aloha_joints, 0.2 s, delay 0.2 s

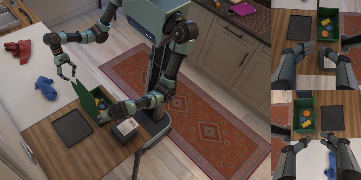R joints 21 9 95 43 -111 14, 529 -163 231, -1 52 -85, 100 2 0, 24, tips 0 -21 145, 12 20 147, -12 20 147. L joints 20 11 97 45 -110 16, 524 178 231, 1 -52 -86, -100 -1 0, 24, tips 0 22 145, 12 -20 146, -12 -20 146. Torso joints 921. Base. Camera 844 721 1281, -42 -43 -80, -77 64 5
[0.344, 0.194, 1.689, 0.788, -1.925, 0.271, 0.19, 0.000, 0.022, 0.145, 0.012, -0.020, 0.146, -0.012, -0.020, 0.146, 0.374, 0.152, 1.650, 0.756, -1.943, 0.238, 0.19, 0.000, -0.021, 0.145, 0.012, 0.020, 0.147, -0.012, 0.020, 0.147, 0.921, 0.000, 0.000, 0.000]

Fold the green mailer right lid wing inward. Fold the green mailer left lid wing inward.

[0.346, 0.195, 1.685, 0.791, -1.924, 0.271, 0.20, 0.000, 0.022, 0.145, 0.012, -0.021, 0.146, -0.012, -0.021, 0.146, 0.381, 0.146, 1.640, 0.741, -1.948, 0.230, 0.19, 0.000, -0.021, 0.145, 0.012, 0.020, 0.146, -0.012, 0.020, 0.146, 0.921, 0.000, 0.000, 0.000]
